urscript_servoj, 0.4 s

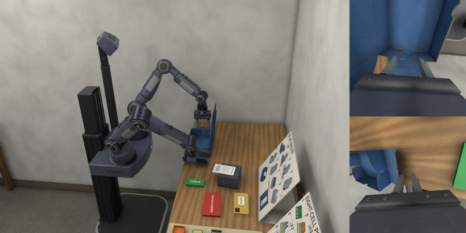R joints 17 40 18 99 -3 42 1, 486 -129 58, 2 50 -87, -3 -87 -50, 20. L joints -1 34 -4 94 -23 52 -78, 498 244 80, 2 0 -100, -100 0 -2, 60. Torso joints 477. Base. Camera 710 -1630 1127, -19 87 -45, 98 18 -6
servoj([0.2895, 0.6968, 0.3132, 1.7216, -0.0441, 0.7378, 0.0216]) # right
rq_move(208) # right
servoj([-0.0108, 0.5956, -0.0632, 1.6476, -0.3997, 0.9072, -1.3624]) # left
rq_move(117) # left
set_torso([0.477])
set_base([0.000, 0.000, 0.0000])

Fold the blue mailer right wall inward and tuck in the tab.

servoj([0.4808, 0.8392, 0.5393, 1.7185, 0.1676, 0.6884, -0.1943]) # right
rq_move(127) # right
servoj([-0.0031, 0.6173, -0.0674, 1.6567, -0.3996, 0.8871, -1.3590]) # left
rq_move(111) # left
set_torso([0.476])
set_base([0.000, 0.000, -0.0004])
